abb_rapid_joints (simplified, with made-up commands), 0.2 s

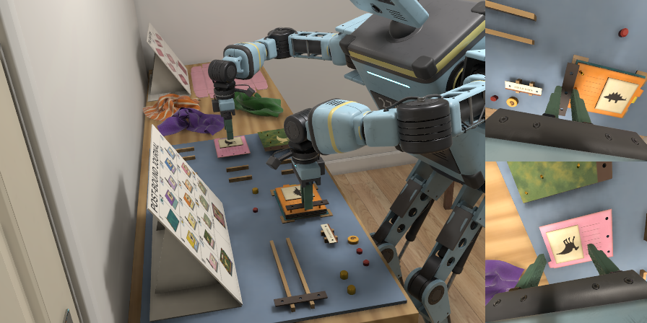R joints 108 77 -82 105 87 -87 46, 460 -454 67, 1 0 -100, 31 95 0, 80. L joints 127 25 -105 102 -86 77 58, 484 83 64, 0 1 -100, -30 -95 -1, 19. Torso joints 375. Base. Camera 1072 1084 763, -35 -83 -44, -90 43 -9
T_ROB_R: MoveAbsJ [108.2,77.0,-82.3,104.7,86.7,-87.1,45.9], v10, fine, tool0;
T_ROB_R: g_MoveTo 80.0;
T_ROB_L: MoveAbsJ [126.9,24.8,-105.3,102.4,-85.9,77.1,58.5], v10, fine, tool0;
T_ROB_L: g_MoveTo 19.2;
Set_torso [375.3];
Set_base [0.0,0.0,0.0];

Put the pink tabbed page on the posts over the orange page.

T_ROB_R: MoveAbsJ [105.9,76.8,-83.0,104.6,85.4,-84.4,46.0], v150, fine, tool0;
T_ROB_L: MoveAbsJ [126.5,22.6,-104.9,101.8,-86.1,77.0,60.1], v100, fine, tool0;
T_ROB_L: g_MoveTo 10.2;
Set_base [-0.1,0.1,0.0];
